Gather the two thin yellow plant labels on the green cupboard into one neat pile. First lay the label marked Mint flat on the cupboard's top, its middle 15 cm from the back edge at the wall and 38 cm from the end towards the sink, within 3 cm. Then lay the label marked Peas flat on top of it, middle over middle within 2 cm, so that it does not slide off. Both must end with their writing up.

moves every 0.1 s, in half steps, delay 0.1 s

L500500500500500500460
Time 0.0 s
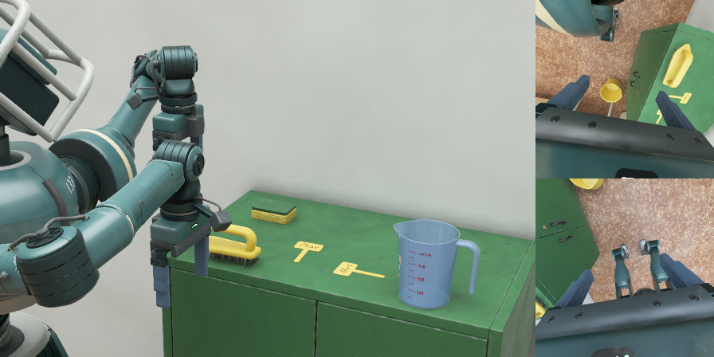C520 R466662571501600500456500410110e433620505 L459641644500600500543500590110e441609714

L512504504500496500460
L533508512500490500460
L560514522500478500460e506514504
L581518530500464500466e486494502
L596520536499454498500e482482497
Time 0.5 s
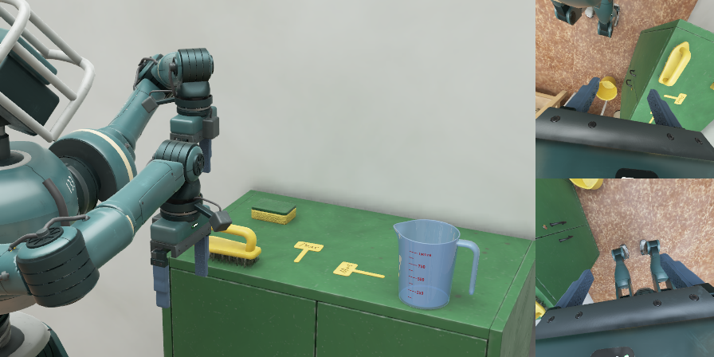C520 R466662571501600500456500410110e433620505 L468643648499600500532500595075e442611714

L601522539499446498500e496482493
L603524540500438500500
L603524540502434499500
L603524538501430497500
L603524538501430497500
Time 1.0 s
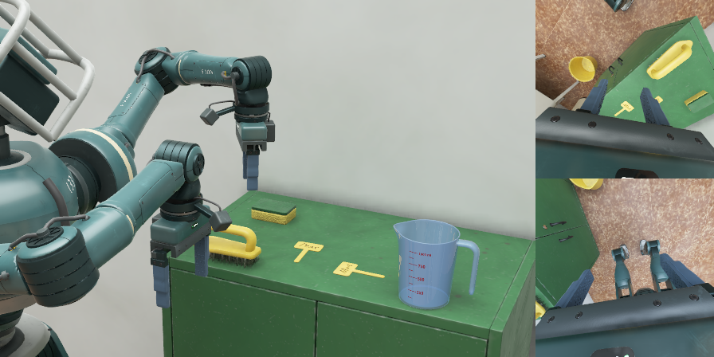C520 R466662571501600500456500410110e433620505 L495649658499600500479500598055e443607712

L603526540499430498500
L603528538499432498500
L601532539499434498500
L598538537500440500500
L593548535500446500500
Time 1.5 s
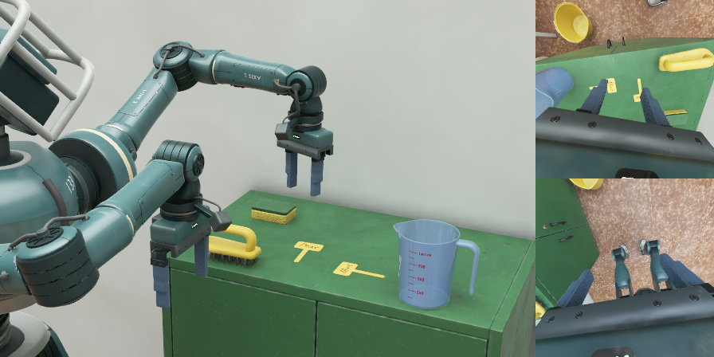C520 R466662571501600500456500410110e433620505 L521657669499600500426500568055e453602704

L583556530501456497500
L562556522501468497500
L535548512499482498500
L514532504
L504514501
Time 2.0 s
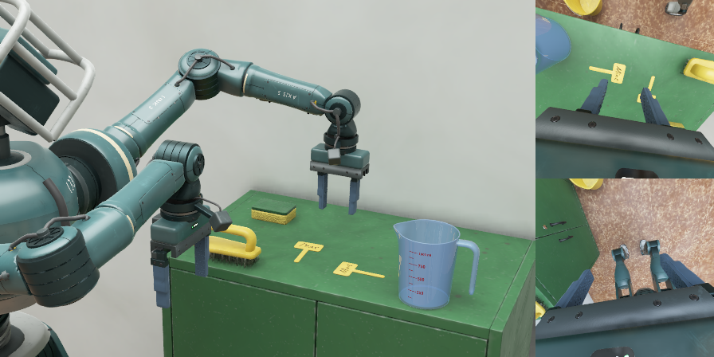C520 R466662571501600500456500410110e433619505 L537670675499600500410499543055e466604696

hold
hold
hold
R500504500e500506500 L500504500e499510503
R500518500e500518500 L500516500e499522503
R500534500e500534500 L500534500e501536502
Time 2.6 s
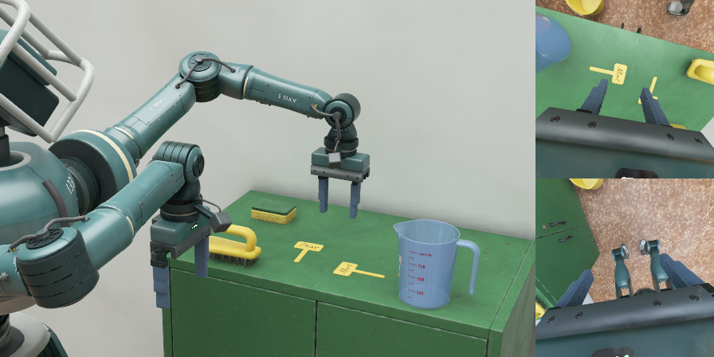C520 R466663571501600500456500410110e433620505 L537672675500600500410500543055e466606697

R500546500e500544500 L500548500e501542502
R500552500e501548497 L500554500e501546502
R500548500e500544500 L500548500e500542500
R500542500e500540500 L500542500e500542500
R500538500e500540500 L500538500e500540500
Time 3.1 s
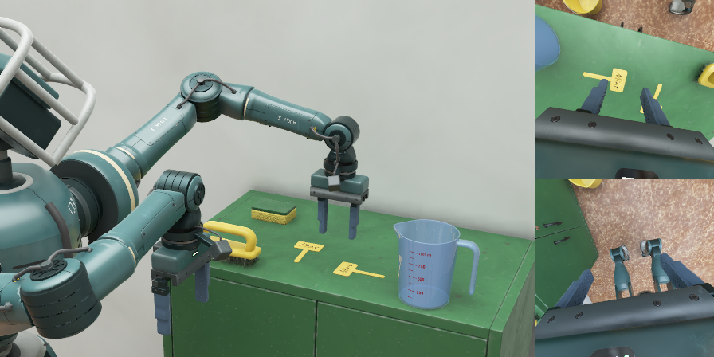C520 R466675571501600500456500410110e433631504 L537684675500600500410500543055e466616697

R500538500e500540500 L500538500e500540500
R500540500e500540500 L500540500e500540500
R500532500e498536501 L500532500e497538499
R500516500e499522503 L500516500e497524499
hold
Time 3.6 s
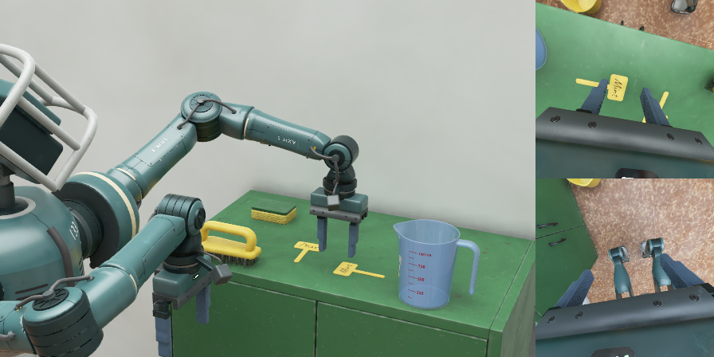C520 R466685571500600500456500410110e433641505 L537694675500600500410500543055e466627697

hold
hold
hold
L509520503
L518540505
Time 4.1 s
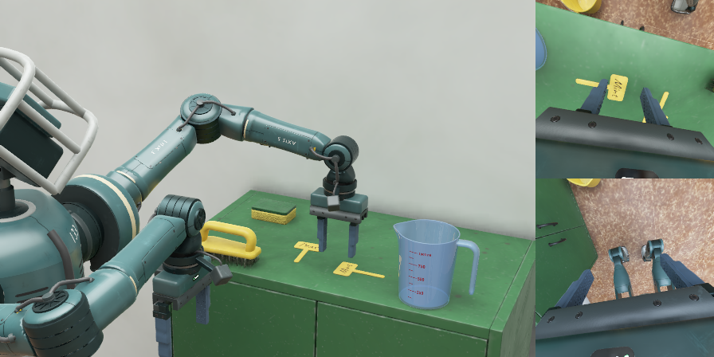C520 R466685571501600500456500410110e433642505 L537694675500600500410500543055e466628697

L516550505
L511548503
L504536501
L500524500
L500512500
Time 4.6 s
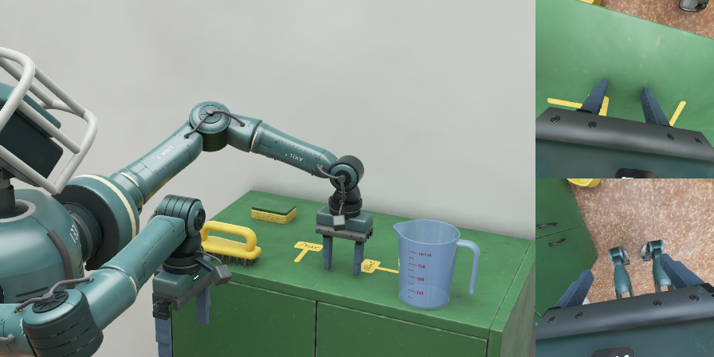C520 R466685571501600500456500410110e433642505 L541705676500600500410500543055e470632695

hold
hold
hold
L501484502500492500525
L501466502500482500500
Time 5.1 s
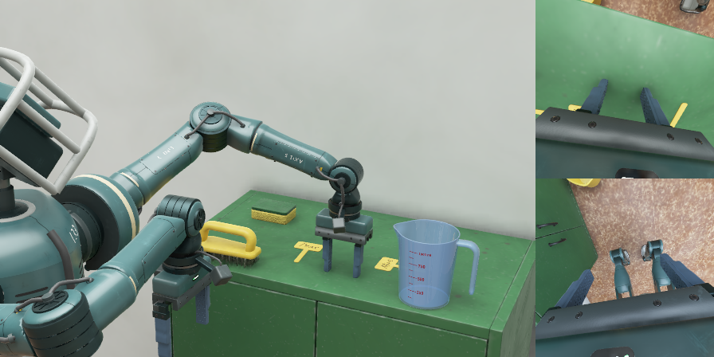C520 R466685571501600500456500410110e433642505 L540705676500600500410500543055e470632695

L503452503500464500500
L506448506500448500500
L513456513501438502500
L519466519501434502500
L523480526500434500500
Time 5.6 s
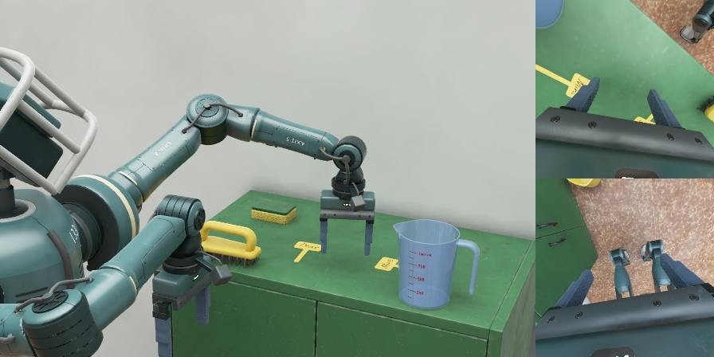C520 R466685571501600500456500410110e433642505 L542693678500600500400500502079e469627693

L526492529500436500500
L530500528501434502500
L533504525501434502500
L538506519502436499500
L542508518502436499500
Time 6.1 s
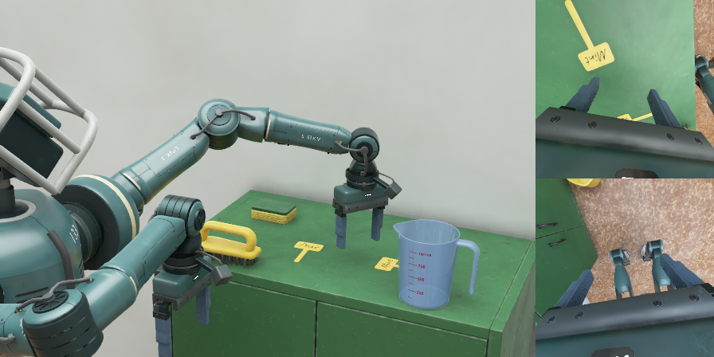C520 R466685571501600500456500410110e433642505 L550692685500600499417499445079e475628687

L545510515500438500500
L544512513500442500500
L541510510502456499500
L533508506502470499500
L518504505500486500500
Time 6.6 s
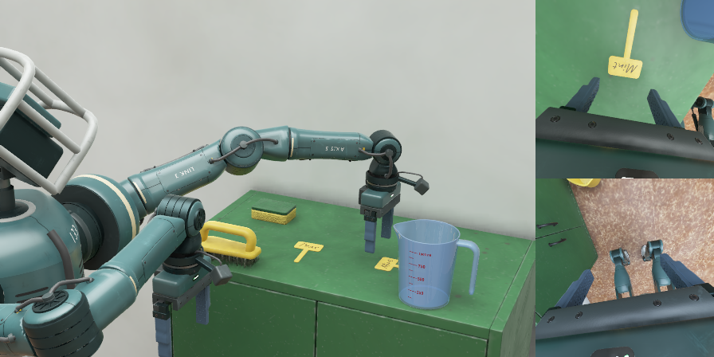C520 R466685571501600500456500410110e433642505 L561694688500600500453500412079e486638675

hold
hold
hold
L501520497
L503538495
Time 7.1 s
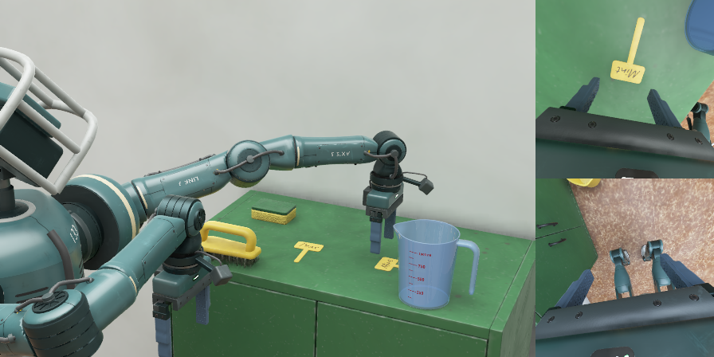C520 R466685571501600500456500410110e433642505 L563695688500600500456500410079e489644672

L503544497500502500500
L501540497
L499532498
L500522500
hold
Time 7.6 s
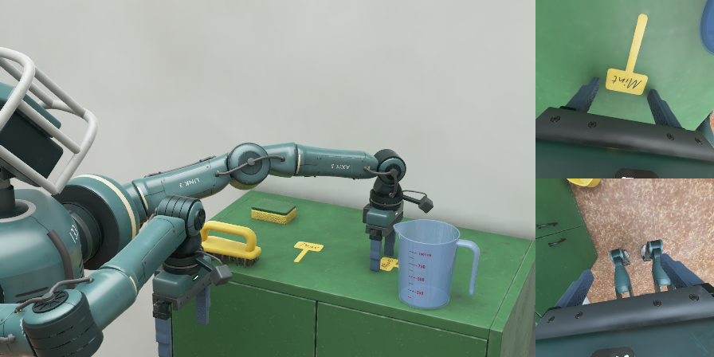C520 R466685571501600500456500410110e433642505 L563705687500600500455500411079e489646673

hold
hold
L500506500500502500479
hold
hold
hold
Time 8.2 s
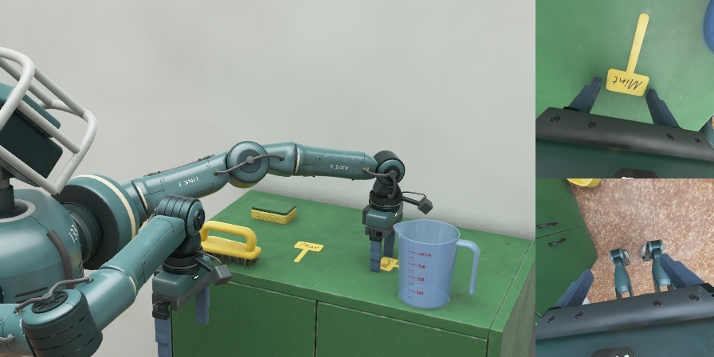C520 R466685571501600500456500410110e433642505 L563705687501600501455501411070e489645674

hold
hold
L499500498
L499490498
L500478500
L497468505
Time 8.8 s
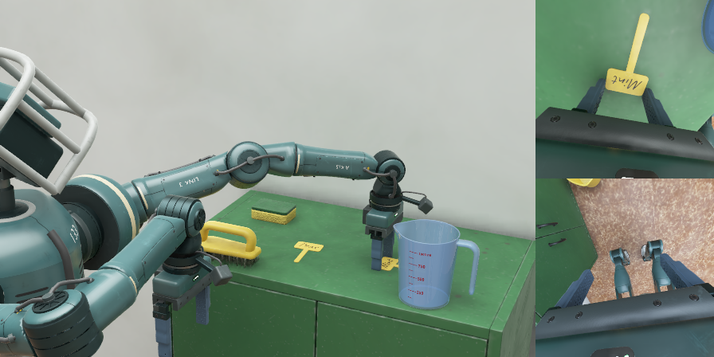C520 R466685571500600500456500410110e433642505 L563705687500600500455500411061e489645673

L495472510
L493480517
L494490515
hold
L499500503
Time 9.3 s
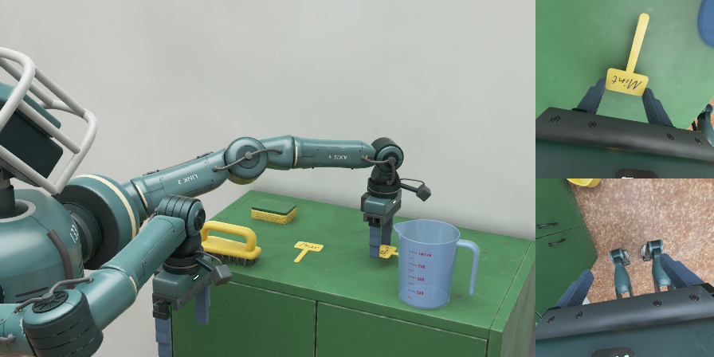C520 R466685571501600500456500410110e433642505 L562699690500600500455500411061e488643674

hold
hold
L493500517500494500500
L485500537500486500500
L476500554500478500500
L471500560500472500500
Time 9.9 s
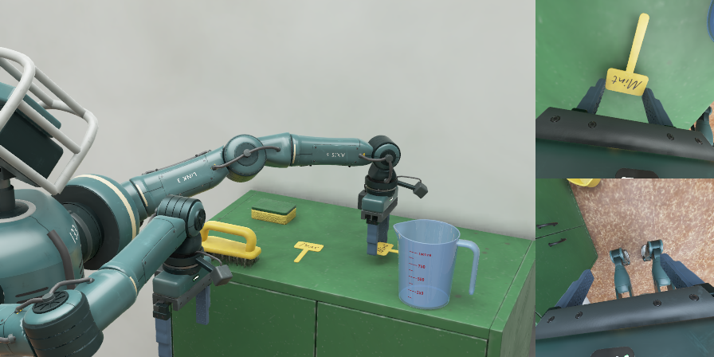C520 R466685571501600500456500410110e433642505 L560699694500600500459500409061e487642677

L472500562500468500500
L472500562500466500500
L474500561501466502500
L472502562501466502500
L472506562500468500500
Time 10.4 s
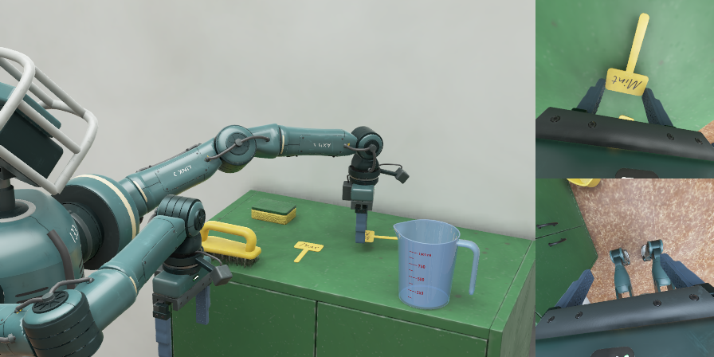C520 R466685571501600500456500410110e433642505 L553698710500600500487500401061e482641686

L473512559500472500500
L482522542500480500500
L490532522502488499500
L496530508
L499520503500500500500
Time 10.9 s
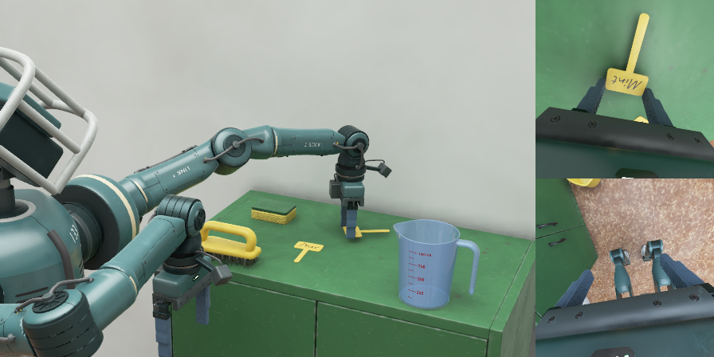C520 R466685571500600500456500410110e433642505 L547703723500600500509500400061e479644692

L502510499
hold
hold
hold
L499506498498500501519
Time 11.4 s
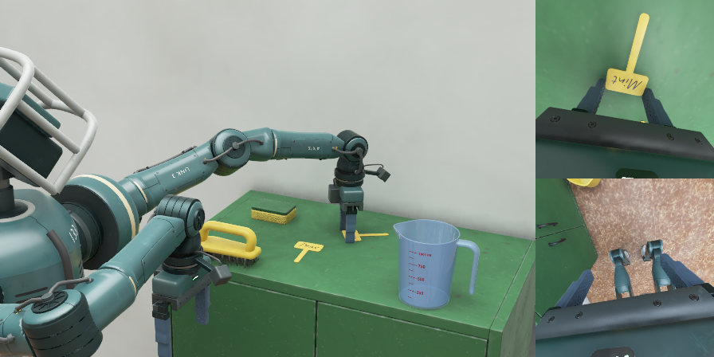C520 R466685571501600500456500410110e433642505 L547705723500600501510500400061e479645692

hold
hold
L499506504
L499504504
L499490504500502500500
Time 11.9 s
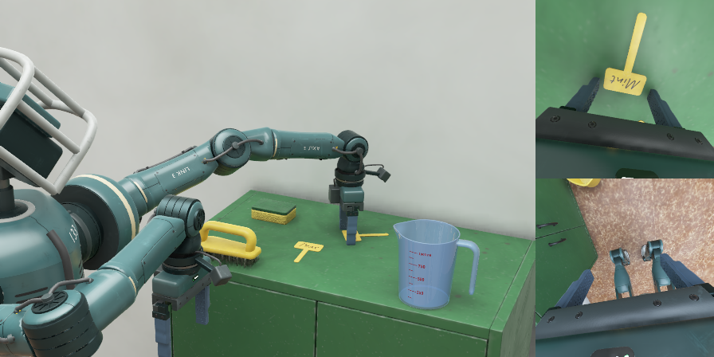C520 R466685571501600500456500410110e433642505 L547705722500600500510500400080e479645692

L496474501500504500500
L484460490500512500500
L471458482500520500474
L456472476500526500500
L445488472498532501500e429448540
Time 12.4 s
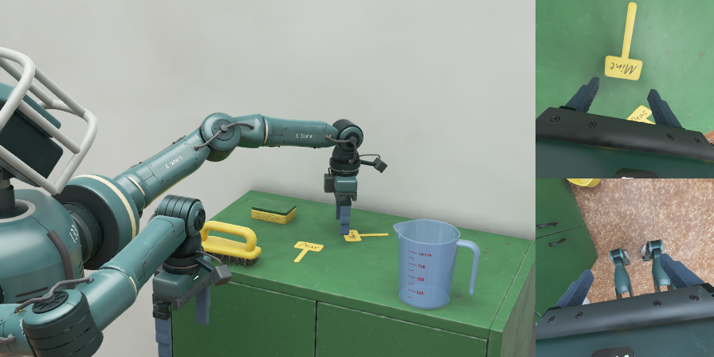C520 R466685571500600500456500410110e433642505 L543697721500600500499500400076e474638695

L437496468498534501500e426456539
L435498469500534500500e429462534
L438500470500532500500e435468526
L442500471498528501500e442472517
L452498476498520501500
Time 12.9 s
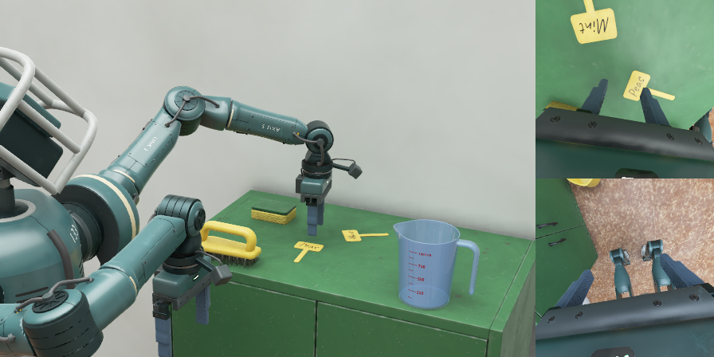C520 R466685571500600500456500410110e433642505 L526697714500600500471500404054e455626704

L465498482500512500500
L480500490500506500500
L491500497
hold
hold
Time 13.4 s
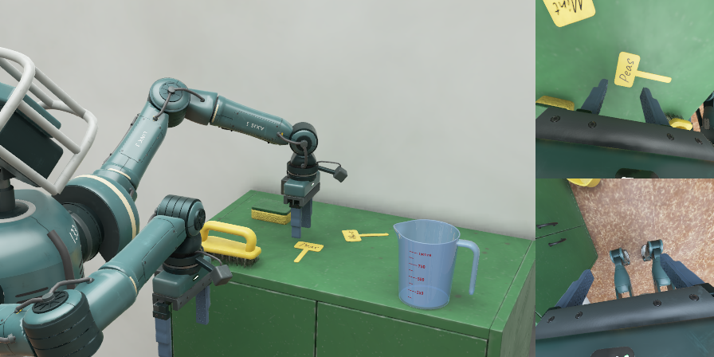C520 R466685571500600500456500410110e433642505 L520697711501600500463500407054e447622706

L500516500
L499532503
L497538503
L499532503
L500524500
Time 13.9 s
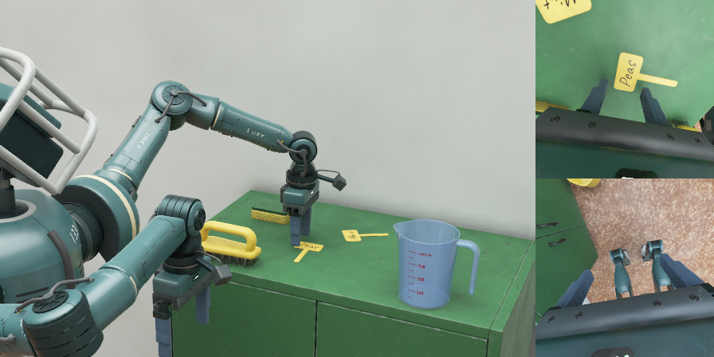C520 R466685571501600500456500410110e433642505 L519703711500600500463500407054e448624706

L500516500
L498508501
hold
hold
L500504500499500503479
hold
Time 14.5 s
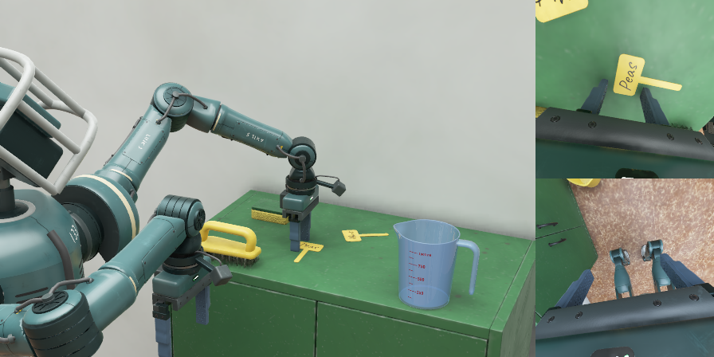C520 R466685571501600500456500410110e433642505 L519705711501600500463501407054e449625707

hold
L497504497498500501500
hold
hold
L500500500
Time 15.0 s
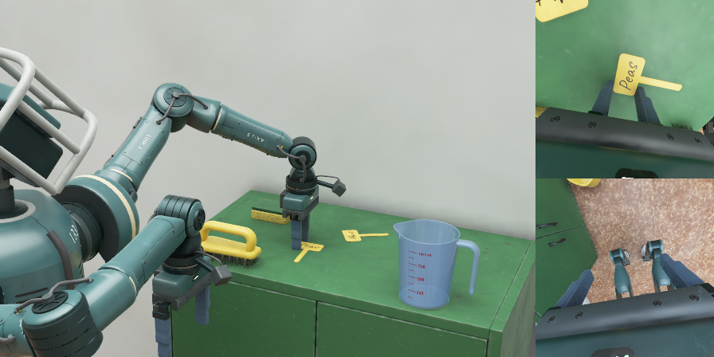C520 R466685571501600500456500410110e433642505 L519705711500600500463500407035e449625707

L500492500
L502480499
L507468502
L511470503
L518480505
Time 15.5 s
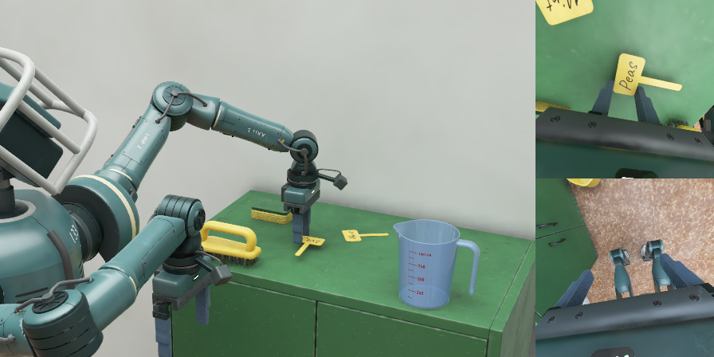C520 R466685571501600500456500410110e433642505 L520701711500600500463500407035e448624707

L516492505
L507498502
hold
hold
hold
L511500503500486500500
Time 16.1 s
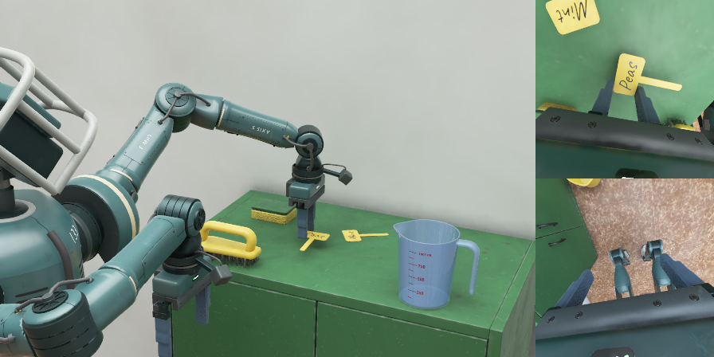C520 R466685571501600500456500410110e433642505 L522699712500600500463500407035e450625706

L523500505500470500500
L530500507500454500500
L532500508500444500500
L530500507500438500500
L530502507501434502500
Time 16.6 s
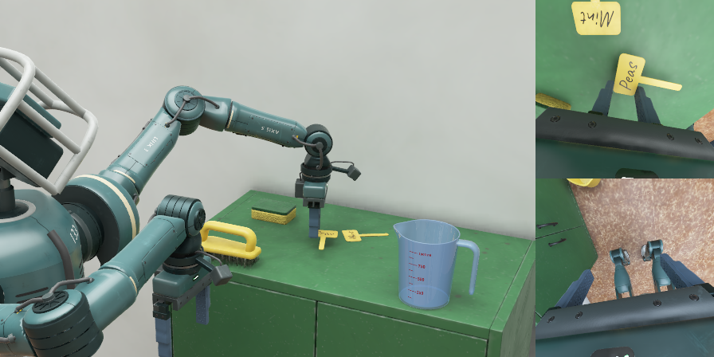C520 R466685571501600500456500410110e433642505 L528699713500600500493500400035e456626703

L528500508501432502500
L525500506502432499500
L525500506502434499500
L525500506500434500500
L525502506500434500500
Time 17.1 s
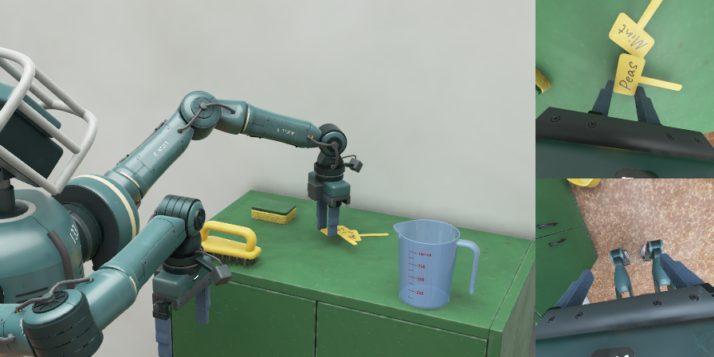C520 R466685571501600500456500410110e433642505 L535698715500600500551500414035e464627698

L525500506500434500500
L526500508500434500500
L528500508500434500500
L528502508501436502500
L528502508501440502500
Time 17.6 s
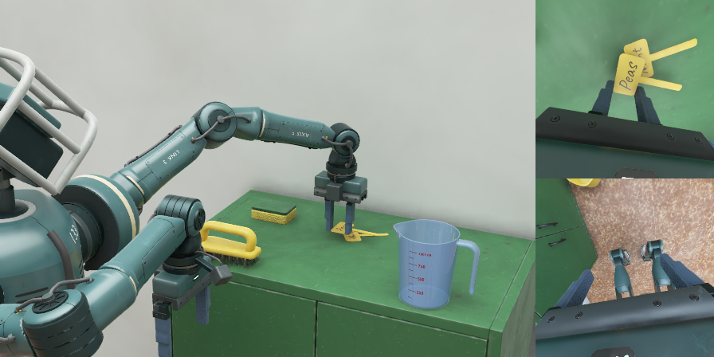C520 R466685571501600500456500410110e433642505 L542699717500600500591499459035e472631692

L526504508502446499500
L523508507502454499500
L519514506500466500500
L514522504500478500500
L508524504500488500500
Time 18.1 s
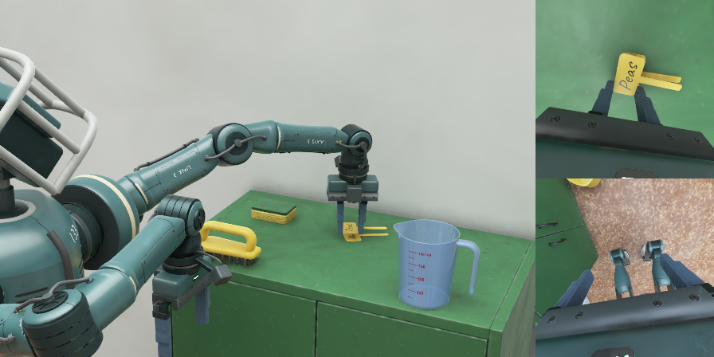C520 R466685571501600500456500410110e433642505 L549700718500600500600500503035e481640687

L503518501
L500512500
L502504499
hold
hold
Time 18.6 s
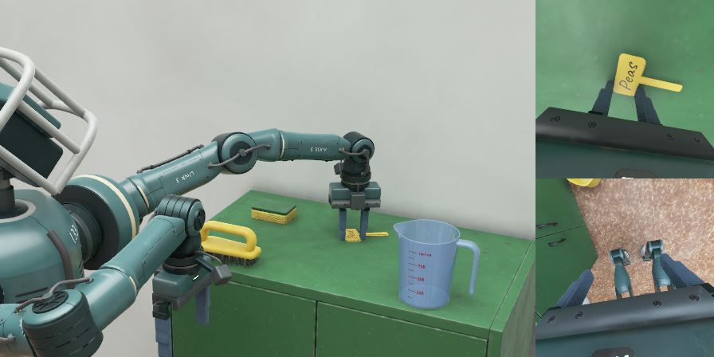C520 R466685571501600500456500410110e433642505 L550704718500600500600500509035e482644686

L500500500500500500519
hold
hold
hold
hold
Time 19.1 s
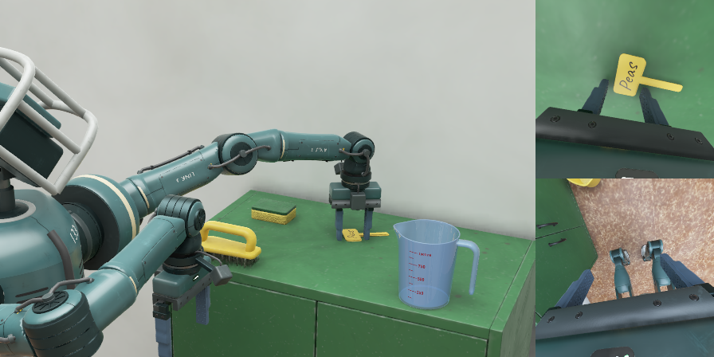C520 R466685571501600500456500410110e433642505 L550704718500600500600500509054e482644686

L500490500
L500472500500500500540
L497448499500500500540
L492428494500500500540
L479418488500502500540
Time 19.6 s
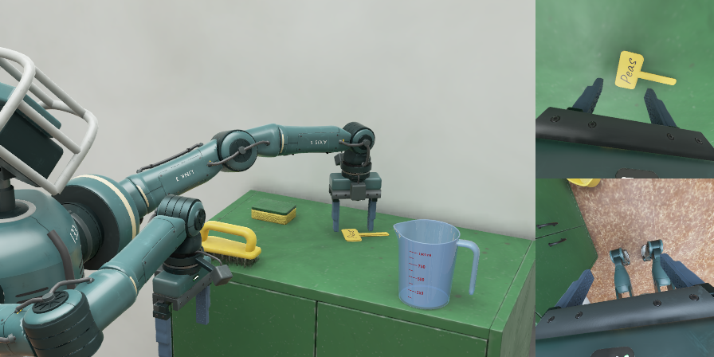C520 R466685571500600500456500410110e433642505 L550697718500600500600500509073e482642686

L463418478500502500532e458408501
L453428471e446404501
L448442469e438414503
L451458472
L462472481
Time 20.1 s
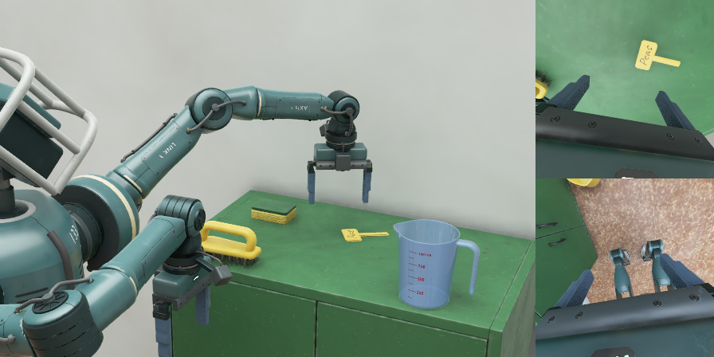C520 R466685571500600500456500410110e433642505 L539678712501600500600499508109e470621686

L477486488
hold
L497500499
hold
hold
